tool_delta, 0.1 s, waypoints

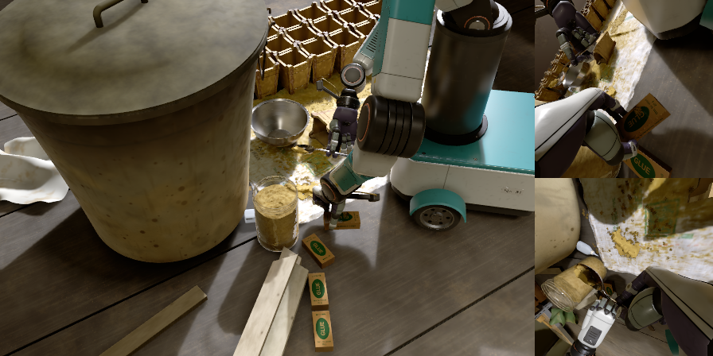R 126 1034 1070, -23 -2 -97, -9 100 0, 0, tips 15 41 121, 24 53 121, 6 55 122, -8 29 64, -17 31 56. L 114 1123 917, -12 98 -18, 1 -18 -98, 36, tips 15 -19 122, 24 -71 123, 6 -71 122, -8 -28 65, -16 -31 57. Camera 1204, -3 72 69, 100 4 0

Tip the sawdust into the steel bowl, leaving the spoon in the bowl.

R509477543501499500500t502511495i499495498m500495498r500500499l501500501 L514568506506501497486t501490498i499508499m500504499r500500498l501500501
